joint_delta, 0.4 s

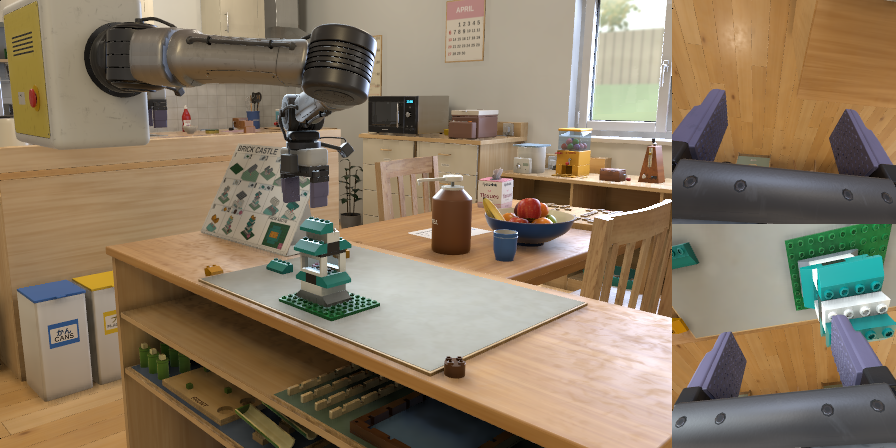R joints 85 67 -105 135 -105 78 67, 351 -280 206, 0 0 -100, 5 -100 0, 78. L joints -28 86 36 113 90 -98 21, 373 525 334, 0 0 -100, 0 -100 0, 94. Torso joints 579. Base. Camera -397 -1330 413, 61 77 -20, 78 -62 -1

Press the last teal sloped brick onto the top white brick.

R436322503432447490627500 L500499500500500500500500
